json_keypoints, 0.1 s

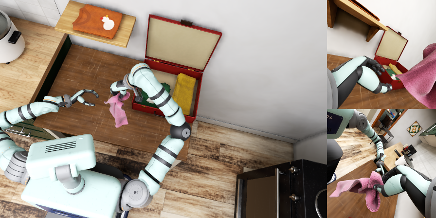R 464 -35 1162, 0 0 -100, -13 99 0, 1, tips 19 35 103, 14 51 105, 3 46 104. L 476 110 995, -2 -96 -29, -100 4 -6, 36, tips 12 -15 105, 18 -63 105, 3 -63 105. Base. Camera 75 -221 2036, 40 -2 -92, 23 -96 12
{"right": {"points": [463.8, -34.7, 1281.5, 465.1, -45.5, 1161.6, 462.4, -24.7, 1161.5], "thumb": [18.9, 34.8, 103.0], "index": [14.4, 51.0, 105.0], "middle": [2.5, 45.8, 103.9]}, "left": {"points": [478.1, 225.0, 1030.1, 448.0, 111.4, 993.2, 503.4, 109.3, 996.3], "thumb": [12.5, -15.1, 104.9], "index": [18.1, -63.2, 105.3], "middle": [3.4, -63.3, 105.2]}, "base": [0.0, 0.0, 0.000]}

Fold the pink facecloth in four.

{"right": {"points": [463.8, -34.7, 1281.6, 465.0, -45.0, 1161.7, 462.4, -25.1, 1161.6], "thumb": [16.3, 59.6, 89.3], "index": [16.8, 31.9, 96.5], "middle": [3.5, 38.9, 100.3]}, "left": {"points": [483.6, 221.1, 1029.7, 451.0, 107.6, 994.8, 505.8, 103.7, 999.9], "thumb": [12.4, -15.1, 104.9], "index": [18.1, -63.8, 105.3], "middle": [3.3, -63.7, 105.3]}, "base": [-0.2, 0.1, 0.000]}
